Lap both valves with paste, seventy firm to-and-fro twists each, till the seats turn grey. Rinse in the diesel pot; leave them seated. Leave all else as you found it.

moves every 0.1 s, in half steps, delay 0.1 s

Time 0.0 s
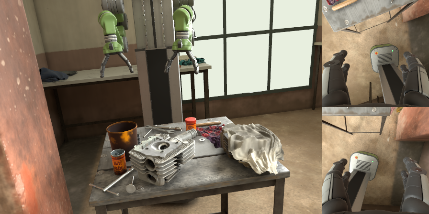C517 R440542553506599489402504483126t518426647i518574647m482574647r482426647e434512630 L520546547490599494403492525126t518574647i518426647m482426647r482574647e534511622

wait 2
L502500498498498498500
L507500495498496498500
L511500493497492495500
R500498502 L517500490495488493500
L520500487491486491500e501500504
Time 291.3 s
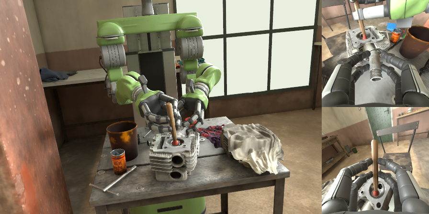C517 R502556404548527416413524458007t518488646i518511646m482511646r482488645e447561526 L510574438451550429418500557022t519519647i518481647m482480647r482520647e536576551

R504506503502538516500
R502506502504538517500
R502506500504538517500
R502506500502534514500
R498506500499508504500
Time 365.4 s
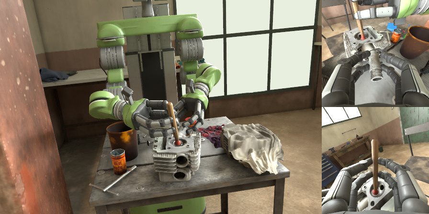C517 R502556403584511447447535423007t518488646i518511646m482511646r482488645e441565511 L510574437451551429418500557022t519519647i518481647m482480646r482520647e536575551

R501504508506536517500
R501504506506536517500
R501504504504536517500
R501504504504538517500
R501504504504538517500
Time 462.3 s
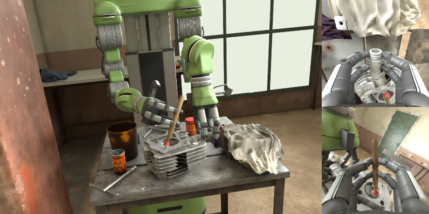C517 R504557414564505424433455441007t518488646i518511646m482511646r482488645e443563536 L529577422504598483511482402023t519520646i518481646m482480646r482520646e530540506

R494502499515464510500
R494500497515464508500
R496502497515462508500
R496502497515462510500
R496500497517464510500
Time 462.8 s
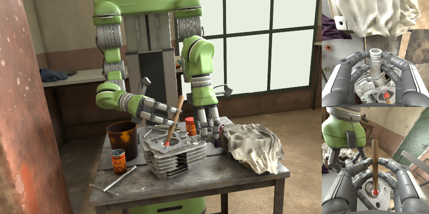C517 R504557414585519450460460417007t518488646i518511646m482511646r482488645e441557521 L529577422504598483511482402023t519520646i518481646m482480646r482520646e530540506

R497502495517464510500
R497502495515464510500
R497502495515464510500
R497502495515462510500
R496502497513468508500
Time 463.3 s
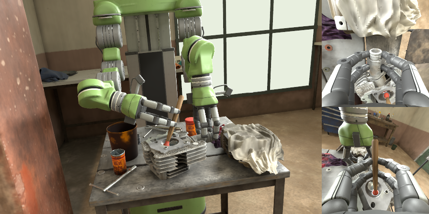C517 R504557413594531484494471405007t519488646i518511646m482511646r482488645e440543500 L528577422504598482511482402023t519520646i518481646m482480646r482520646e530540506

R498504502504494503500
R499504506492520497500
R499504510487534494500
R501506508485536492500
R501506508485536492500e504552575
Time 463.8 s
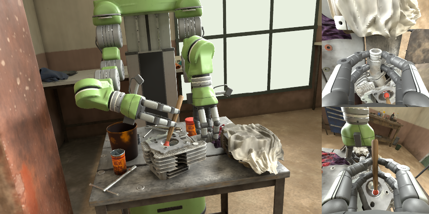C517 R504557413594532487496472404007t519488646i518511646m482511646r482488645e440544501 L528577422504598483511482402023t519520646i518481646m482480646r482520646e530540506

R501506506485536492500e504544577
R501506506485538492500
R501506506485538492500
R501506506485536490500
R503506506485536490500
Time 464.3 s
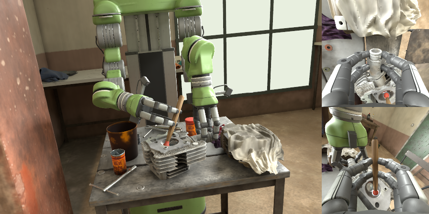C517 R504557414586521453463461416007t518488646i518511646m482511646r482488645e441556521 L528577422504598483511482402023t519520646i518481646m482480646r482520646e530540506

R501506506485538492500
R501506504485538492500
R503506505485538492500
R501506504487532492500
R499504504496506497500
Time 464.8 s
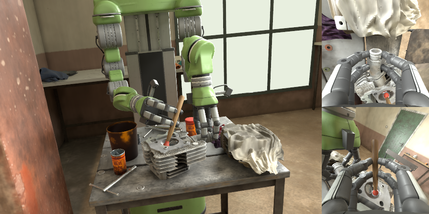C517 R504557414564505423433455442007t518488646i518511646m482511646r482488645e443562536 L528577422504598483511482402023t519520646i518481646m482480646r482520646e530540506

R496502499507480505500
R494500497513468508500
R494500497515464508500
R494502497515464508500
R494500497517464508500
